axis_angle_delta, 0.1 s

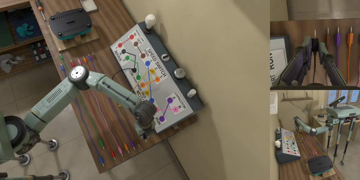R 726 -224 75, 1 -23 -97, -100 4 -2, 13. Base. Camera 531 -303 1008, 26 31 -91, 88 -46 10

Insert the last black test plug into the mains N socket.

position: -5.2 3.1 2.7; rotation: 0.93 -0.29 0.24 8.3; gripper: 0.4
base: 0.0 0.0 0.0
